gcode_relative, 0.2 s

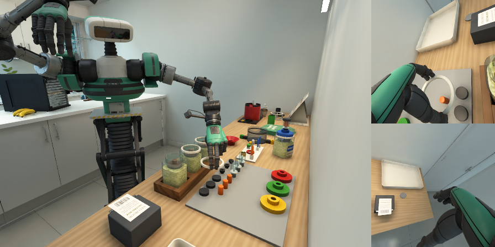R 500 -95 546, 0 0 -100, 100 0 0, 96, tips 15 -12 123, 21 106 124, 4 106 125, -13 107 122, -28 104 102. L 532 358 149, 3 2 -100, -96 27 -2, 85, tips 15 4 124, 24 -96 125, 6 -96 125, -10 -42 56, -22 -42 51. Base. Camera 1147 64 491, -92 28 -27, 29 96 -1

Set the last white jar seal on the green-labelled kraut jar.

T2 G91 G1 X-21.8 Y-35.5 Z21.5 A0.0 B0.0 C-5.5 S70.3
